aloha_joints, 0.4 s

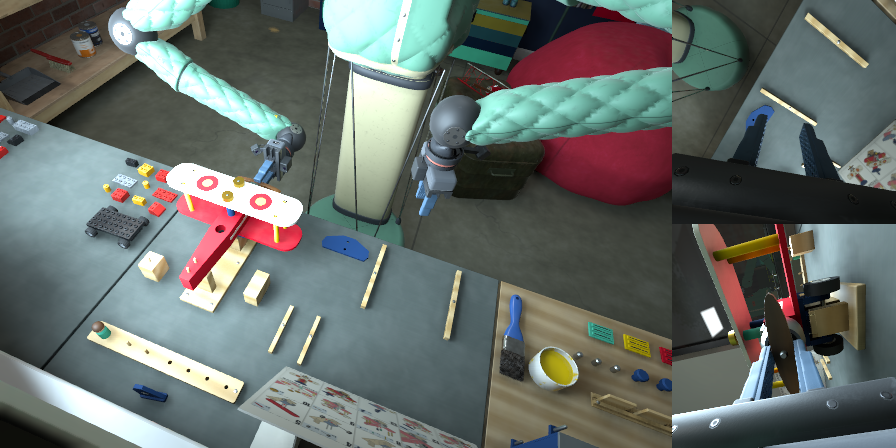R joints 37 52 -111 125 -67 -95 22, 459 -195 110, 100 0 -1, -1 0 -100, 24. L joints 102 56 -127 138 -106 67 -166, 491 225 264, 0 0 -100, 94 35 0, 39. Torso joints 840. Base. Camera 1080 187 854, -60 -15 -78, -35 93 9
[1.788, 0.975, -2.218, 2.412, -1.852, 1.170, -2.898, 0.35, 0.641, 0.902, -1.938, 2.181, -1.170, -1.657, 0.384, 0.22, 0.840, 0.000, 0.000, 0.000]

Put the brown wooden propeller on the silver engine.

[1.788, 0.975, -2.218, 2.412, -1.852, 1.170, -2.898, 0.35, 0.649, 0.901, -1.927, 2.174, -1.156, -1.643, 0.388, 0.00, 0.840, 0.000, 0.000, 0.000]
